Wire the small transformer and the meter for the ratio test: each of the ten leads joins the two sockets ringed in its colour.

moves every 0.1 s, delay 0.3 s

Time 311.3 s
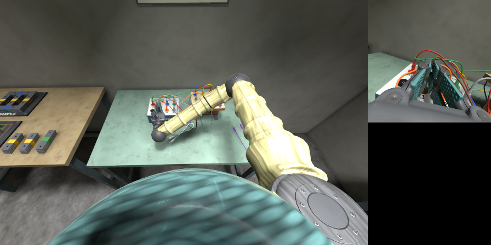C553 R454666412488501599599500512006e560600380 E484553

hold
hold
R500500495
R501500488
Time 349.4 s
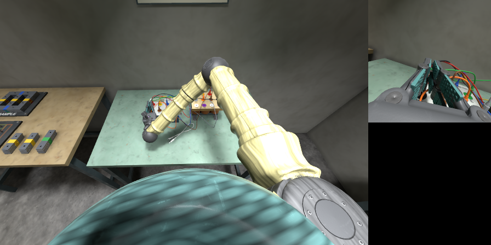C552 R441663412487494599599498513007e531582382 E484553

R498501497
R499501496
R501501497
R503500498
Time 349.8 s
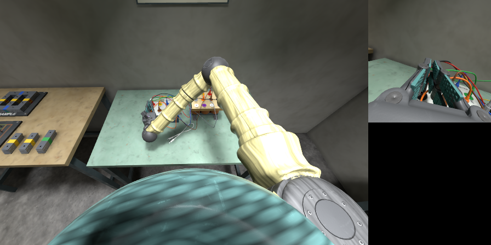C553 R441662412487494599599498513007e531582382 E484553

R503500499
R502499501
R501500503
R500500503
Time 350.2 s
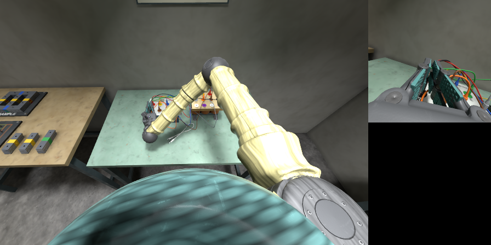C553 R441663411487495599599498513007e531582382 E484553

R499500502
R498499501
R498500499
R499500498
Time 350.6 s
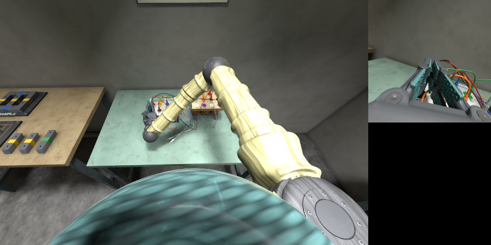C553 R442663412487495599599498513007e531582382 E484553

R500501498
R500502499
hold
hold
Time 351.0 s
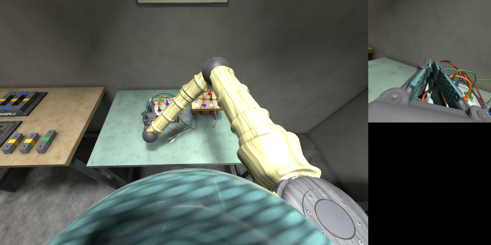C553 R441663412487495599599498513007e531582382 E484553

hold
R500504500
R500508500
R500510500499500499500
R500510500498500499500
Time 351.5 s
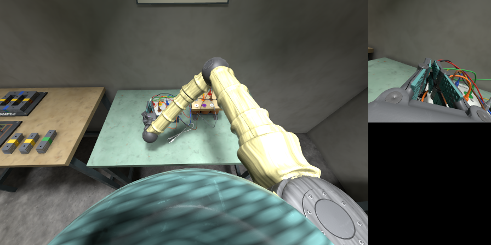C552 R441664412487495599599498513007e531583382 E484553

R500510500497500500500
R501510500497500500500
R501510500497500499500
hold
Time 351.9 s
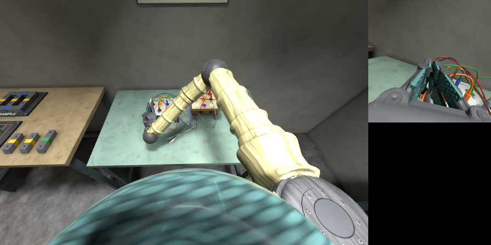C552 R441666412487495599599498513007e531585382 E484553

hold
R500504500499500499500
R500500500500500499500
R500499501500500500500
hold
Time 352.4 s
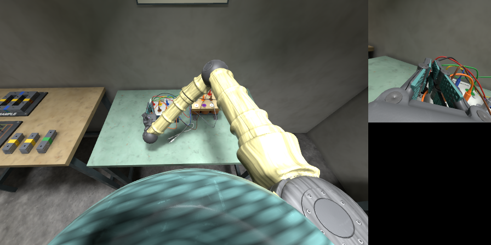C552 R441666412487496599599498513007e531585383 E484553

hold
R500499500500500500511
hold
hold
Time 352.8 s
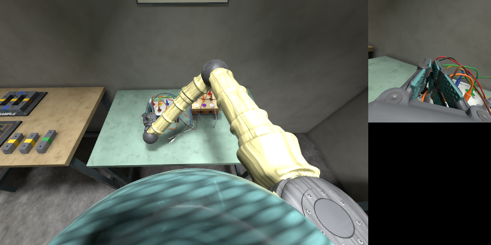C553 R441666412487495599599498513007e531585382 E484553

hold
R501500496
R502499489
R503497476
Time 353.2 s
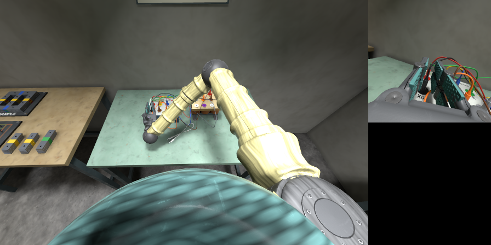C553 R441666412487495599599498513018e531585382 E484553

R504494461e493499499
R505490460496497502500
R503488472489490505500
R503493484481484507503
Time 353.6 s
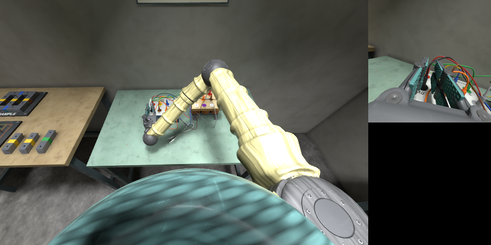C553 R442665404487495599599498513018e530585382 E484553

R504503492474480508500
R506512493469481507505
R511517486463484505500
R518521476460490502500e559471495
